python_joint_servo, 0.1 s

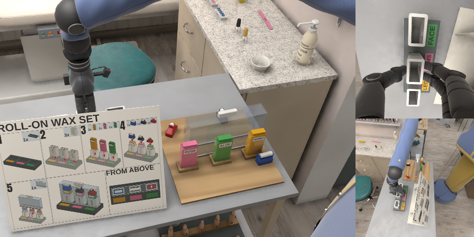R joints 95 2 -126 62 -59 22 4, 923 50 967, -3 2 -100, -87 49 3, 33, tips 0 -28 176, 15 28 178, -15 28 178. Torso joints 873. Base. Camera 119 511 1831, 48 -53 -70, -71 -71 5
arm.servo_j([1.665, 0.032, -2.196, 1.084, -1.037, 0.388, 0.064])
arm.gripper.move(0.033)
arm.move_thumb(0.000, -0.028, 0.176)
arm.move_index(0.015, 0.028, 0.178)
arm.move_middle(-0.015, 0.028, 0.178)
torso.move(0.873)
base.move(0.000, 0.000, 0.000)

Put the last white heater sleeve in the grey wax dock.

arm.servo_j([1.651, 0.028, -2.200, 1.071, -1.030, 0.381, 0.060])
arm.gripper.move(0.018)
arm.move_thumb(0.000, -0.008, 0.169)
arm.move_index(0.015, 0.012, 0.173)
arm.move_middle(-0.015, 0.012, 0.173)
